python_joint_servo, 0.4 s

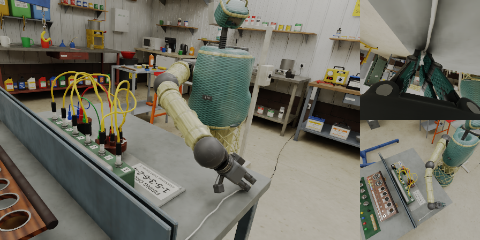R joints 91 -11 72 38 -23 -87 78, 773 349 31, -63 48 -62, -60 -80 0, 10. Torso joints 533. Base. Camera 1484 376 467, -87 -36 -34, -42 90 11
arm.servo_j([1.581, -0.193, 1.254, 0.668, -0.407, -1.525, 1.366])
arm.gripper.move(0.010)
torso.move(0.533)
base.move(0.000, 0.000, 0.000)

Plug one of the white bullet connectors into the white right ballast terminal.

arm.servo_j([1.602, -0.182, 1.297, 0.685, -0.428, -1.539, 1.399])
arm.gripper.move(0.000)
torso.move(0.535)
